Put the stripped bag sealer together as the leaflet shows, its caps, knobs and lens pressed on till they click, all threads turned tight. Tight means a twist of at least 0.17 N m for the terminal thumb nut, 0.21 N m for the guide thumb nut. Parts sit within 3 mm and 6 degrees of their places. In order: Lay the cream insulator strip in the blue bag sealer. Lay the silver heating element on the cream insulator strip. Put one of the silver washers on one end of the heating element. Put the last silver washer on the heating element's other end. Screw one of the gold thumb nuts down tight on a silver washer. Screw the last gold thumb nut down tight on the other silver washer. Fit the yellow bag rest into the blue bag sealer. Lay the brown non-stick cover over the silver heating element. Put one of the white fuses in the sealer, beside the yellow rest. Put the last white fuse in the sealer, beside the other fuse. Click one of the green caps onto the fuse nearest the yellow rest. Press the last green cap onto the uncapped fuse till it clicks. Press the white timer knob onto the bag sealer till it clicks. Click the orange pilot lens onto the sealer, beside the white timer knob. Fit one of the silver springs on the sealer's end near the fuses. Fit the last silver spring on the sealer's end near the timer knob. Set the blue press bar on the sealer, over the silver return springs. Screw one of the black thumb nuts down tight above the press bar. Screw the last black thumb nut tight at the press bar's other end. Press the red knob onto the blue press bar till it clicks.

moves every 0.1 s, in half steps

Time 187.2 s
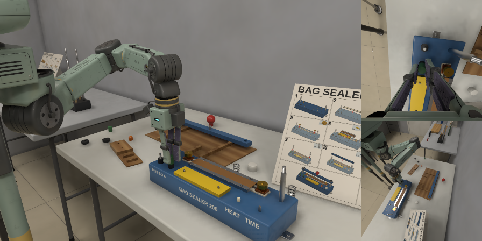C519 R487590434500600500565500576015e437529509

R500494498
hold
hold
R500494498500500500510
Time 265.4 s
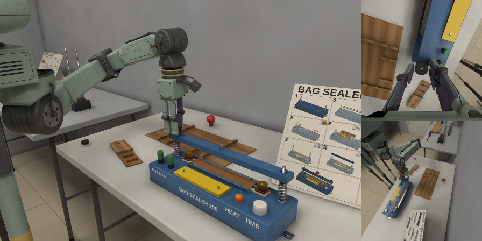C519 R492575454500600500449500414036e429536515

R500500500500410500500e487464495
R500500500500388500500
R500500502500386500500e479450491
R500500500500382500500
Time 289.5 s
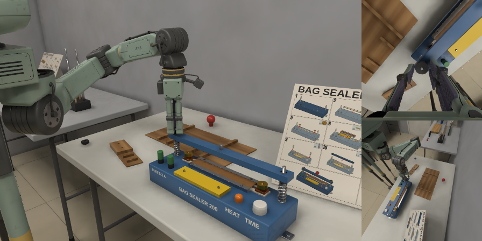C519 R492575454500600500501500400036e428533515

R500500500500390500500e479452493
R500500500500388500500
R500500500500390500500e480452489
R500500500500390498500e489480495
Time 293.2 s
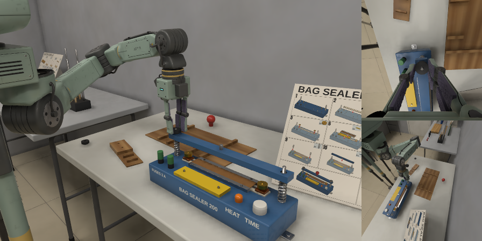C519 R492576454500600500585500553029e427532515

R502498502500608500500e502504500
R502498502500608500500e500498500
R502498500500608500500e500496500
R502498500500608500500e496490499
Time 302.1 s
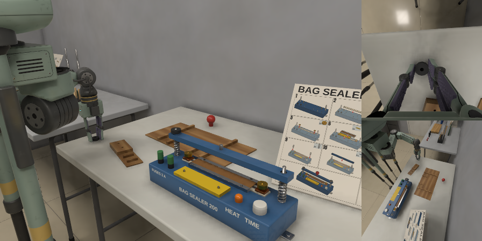C519 R407610525500600500577500564029e328550481

R508458493500496500500
R533444481500484500500
R559444466500472500500e527458537
R577458456500464500500e538452549
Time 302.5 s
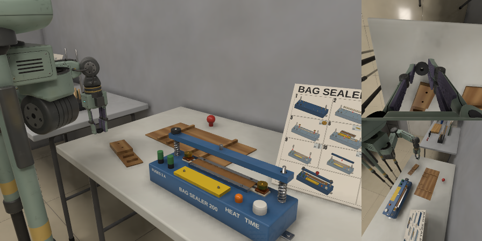C519 R415599521500600501568500574029e330544484

R586472454498460500500e548456560
R589482452498460500500e554458563
R589482452498460498500e560458561
R589482452500460498500e567458560
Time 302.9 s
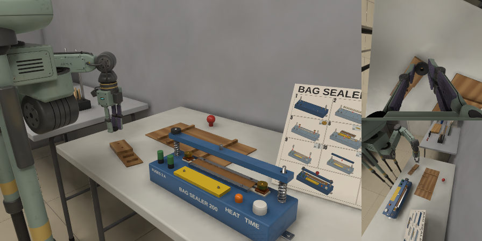C519 R433594510500600500544500590029e342534497

R588482454498460498500e575456558
R588484454498460498500e582454555
R586484454498460498500e588474556
R589482452500460500500e595490562
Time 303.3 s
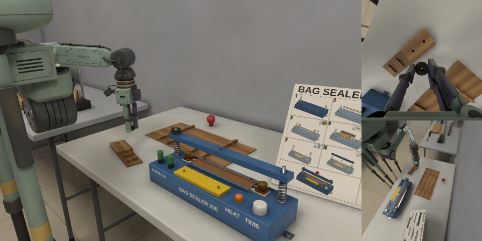C519 R451591500500600500517500599029e359525509

R588482454500460500500e599504561
R589482452500458498500e605502554
R589484452498458498500e608490540
R588484454498460498500e613496533
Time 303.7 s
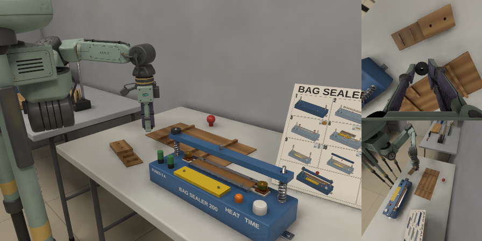C519 R469587491500600500488500599029e381524519

R589484452498460500500e615498528
R589484452500460498500e616510524
R586482454500460498500e610498510
R586482454500460498500e610502504
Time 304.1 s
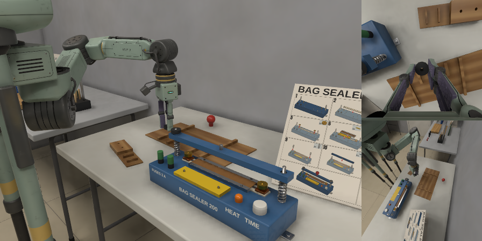C519 R487584481500600500461500592029e405524524

R588482454500460500500e613504497
R590482452500458500500e607494487
R589482452500458498500e602496482
R587482450500460498500e601504477
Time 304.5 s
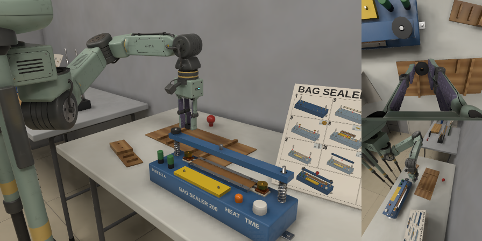C519 R505580471499600500435500576029e427523521

R587484452500460498500
R585484451500460498500
R584480447500460498500e589496458
R577482441500460498500e587510458
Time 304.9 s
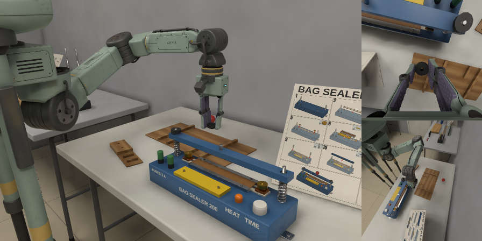C519 R522576460499600500417499555029e447523514

R574484436500460498500e583502451
R569484431500460498500e574488445
R566482426500460498500e569480438
R559482421500460498500e564482434
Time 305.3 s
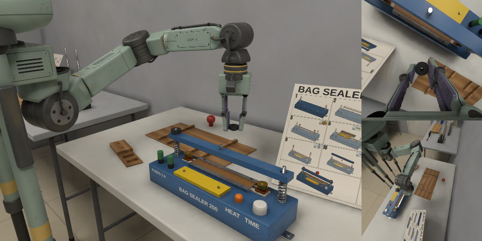C519 R536573445499600500404499529029e463522502

R554482416500460498500
R545482408500460498500e564508432
R539482400500460498500
R532484394498460498500
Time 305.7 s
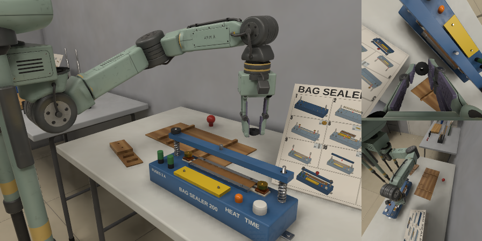C519 R545569426499600500400499501029e477522487

R526484393500462498500
R520484392500464498500
R520484390500464498500e534486409
R520488390498464498500e531490406
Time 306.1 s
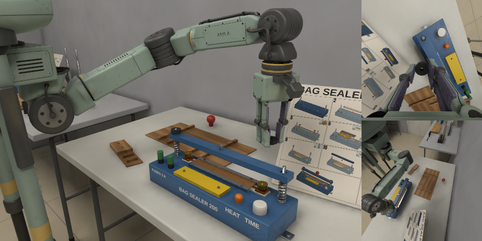C519 R549566403500600501403500474029e486520468

R518496400498466498500e528496412
R514512427498476500500
R509524459500486500500
R503520484
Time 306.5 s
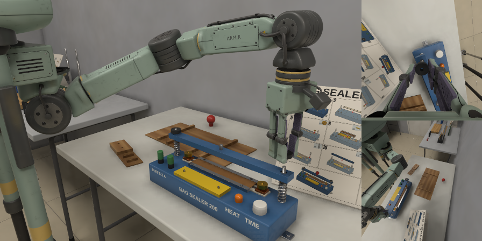C519 R552569390499600501409500460029e490520455

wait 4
R500500500
hold
hold
hold
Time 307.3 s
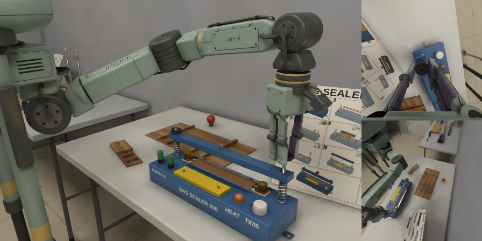C519 R552569390500600500409500460029e490521454

R500512500
R502522500498498500500
R502526500
R500522500
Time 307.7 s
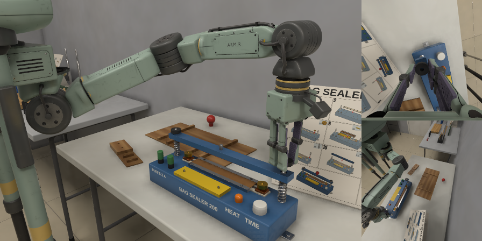C519 R552572390500600500409500459029e491523455

R500518500
R500518502
R500510500
R500504500
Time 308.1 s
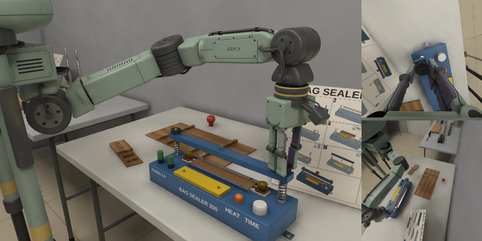C519 R552575390500600499409500459029e491524456

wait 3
R500502502500508500500
R500502502500544500500e500500502
R500502502500584500500
R500502502500606498500
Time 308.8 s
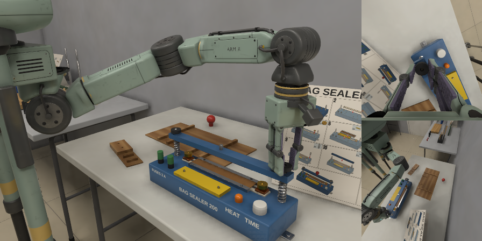C519 R552575390500600499401500487029e491525456

R500502502500610498500e503512505
R500502502500610500500
R500502502502610500500
R500502502500610498500e506512499
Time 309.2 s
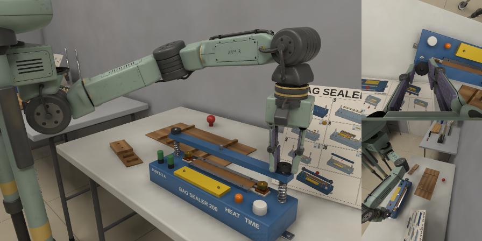C519 R551575390500600499415500552029e492528457

R500502502500612498500
R502502502500610500500e502510502
R502502502500610500500
R502502502500610500500
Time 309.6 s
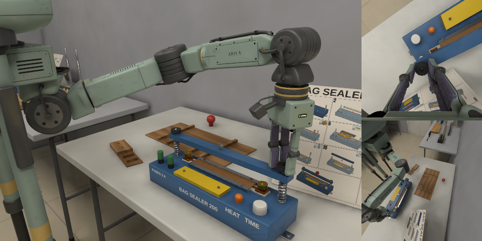C519 R551576389500600500486500599029e493530457

R502502502500612500500e502510502
R502502502500612500500
R502502502500610500500
R502502502500612500500e499508504
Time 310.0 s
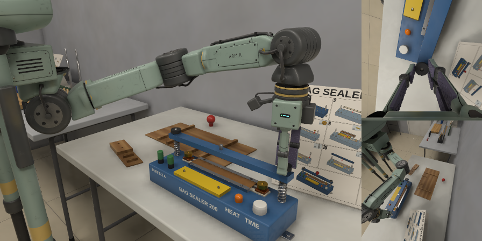C519 R551576390500600500559500581029e494533456

R502502502500612500500
R502502502500610500500
R502502502500610500500e502508500
R502500502500614500500
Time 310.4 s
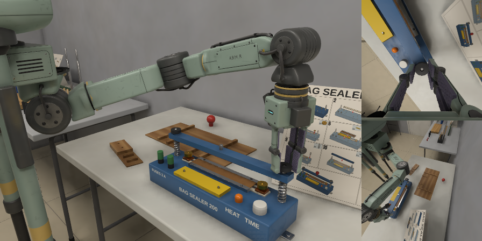C519 R551576390500600500599500515029e494534456

R502500502500612500500
R502500502500612500500e502506500
R502500500500610500500
R502500500500612500500e500502500
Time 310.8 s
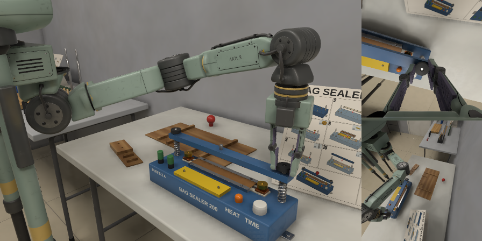C519 R551576390500600500581500441029e494536456

R502500500500612500500
R500500502500610500500
R500500502500608500500e502506500
R500500500500610500500
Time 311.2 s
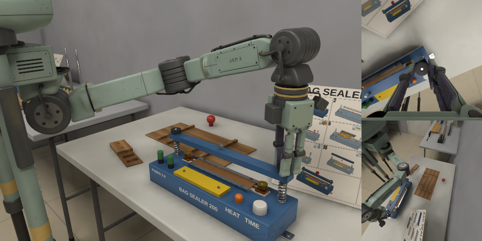C519 R551576390500600500515500401029e495537456

R500500500500610500500e500502500
R500500500500612500500
R500500502500604500500
R500500502500566500500e500498502
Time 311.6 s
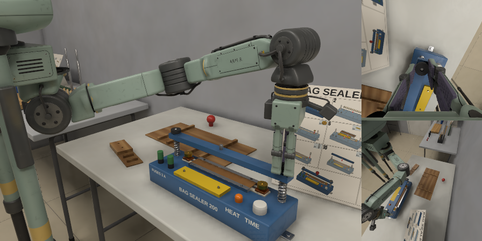C519 R552576390500600500442500419029e495539456

hold
hold
hold
R500500502500500500510
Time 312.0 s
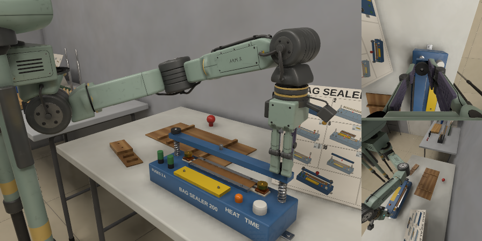C519 R552576390500600500433500426029e495538456

R500500502500500500507
hold
hold
R500500498500476500500
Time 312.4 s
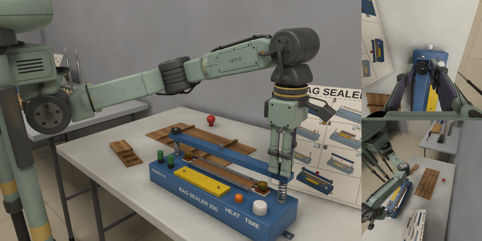C519 R551576390500600500433500426036e495538457

R500500500500434500500
R500500500500404500500e500496498
R500500500500392500500
R500500500500390500500e500494498
